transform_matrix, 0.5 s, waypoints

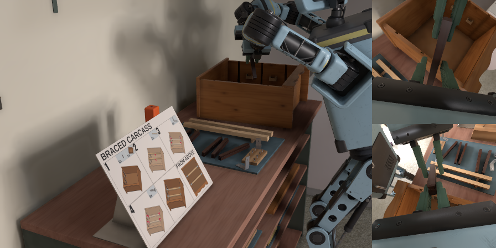R 425 -85 337, -28 64 -71, 92 39 0, 13. L 405 -32 308, 29 -64 -71, -92 -40 -1, 30. Base. Camera 44 1826 750, 32 -88 -36, -94 -33 -2
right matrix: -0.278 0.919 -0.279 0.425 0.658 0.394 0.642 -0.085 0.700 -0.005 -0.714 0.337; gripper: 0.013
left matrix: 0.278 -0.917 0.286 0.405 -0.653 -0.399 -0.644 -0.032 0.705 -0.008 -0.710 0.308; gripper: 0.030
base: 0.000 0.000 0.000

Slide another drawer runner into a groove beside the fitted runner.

right matrix: -0.274 0.922 -0.273 0.426 0.666 0.387 0.638 -0.084 0.694 -0.006 -0.720 0.338; gripper: 0.000
left matrix: 0.269 -0.920 0.285 0.402 -0.662 -0.392 -0.638 -0.021 0.699 -0.017 -0.715 0.314; gripper: 0.034
